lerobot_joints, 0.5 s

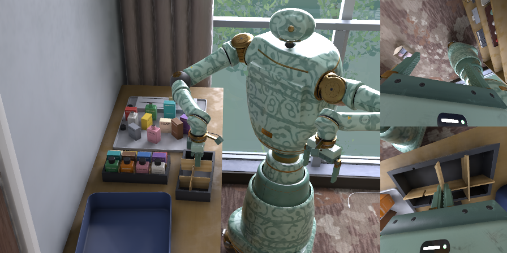R joints 75 23 -81 94 105 -111 -27, 473 -76 86, 1 0 -100, 73 68 0, 3. L joints 36 99 -28 143 127 -102 80, 284 358 217, 0 0 -100, 0 -100 0, 110. Torso joints 327. Base. Camera 1517 1092 1352, -53 -62 -57, -76 65 0
{"right_j1.pos": 75.3, "right_j2.pos": 22.9, "right_j3.pos": -81.2, "right_j4.pos": 94.2, "right_j5.pos": 105.4, "right_j6.pos": -111.1, "right_j7.pos": -27.5, "right_grip.pos": 3, "left_j1.pos": 36.4, "left_j2.pos": 99.2, "left_j3.pos": -28.1, "left_j4.pos": 142.9, "left_j5.pos": 127.4, "left_j6.pos": -101.7, "left_j7.pos": 79.8, "left_grip.pos": 100, "t1.pos": 327.3, "forward.pos": 0.0, "left.pos": 0.0, "turn_left.pos": 0.0}

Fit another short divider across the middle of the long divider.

{"right_j1.pos": 72.0, "right_j2.pos": 22.3, "right_j3.pos": -81.4, "right_j4.pos": 91.9, "right_j5.pos": 100.8, "right_j6.pos": -108.4, "right_j7.pos": -30.3, "right_grip.pos": 0, "left_j1.pos": 36.4, "left_j2.pos": 99.2, "left_j3.pos": -28.1, "left_j4.pos": 142.9, "left_j5.pos": 127.4, "left_j6.pos": -101.7, "left_j7.pos": 79.8, "left_grip.pos": 100, "t1.pos": 327.3, "forward.pos": 0.0, "left.pos": 0.0, "turn_left.pos": 0.0}
